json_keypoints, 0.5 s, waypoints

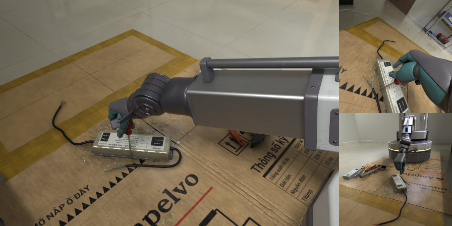R 768 163 117, 7 9 -99, 99 -14 6, 0, tips 21 47 124, 21 77 123, 5 45 101, -9 30 94, -17 31 59. Camera 325 434 655, 51 -53 -68, -72 -69 0
{"arm": {"points": [759.3, 153.0, 236.5, 757.7, 164.6, 116.6, 777.4, 161.9, 117.8], "thumb": [21.1, 47.0, 124.1], "index": [21.3, 76.9, 123.1], "middle": [5.0, 45.4, 100.8], "ring": [-9.1, 30.4, 93.5], "little": [-17.0, 30.9, 59.0]}}

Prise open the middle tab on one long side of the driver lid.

{"arm": {"points": [765.5, 150.5, 223.0, 756.0, 168.1, 104.3, 775.7, 171.2, 104.8], "thumb": [12.2, 61.5, 118.1], "index": [21.3, 76.5, 122.9], "middle": [5.0, 39.6, 93.6], "ring": [-6.1, 27.4, 84.3], "little": [-16.9, 31.0, 59.1]}}
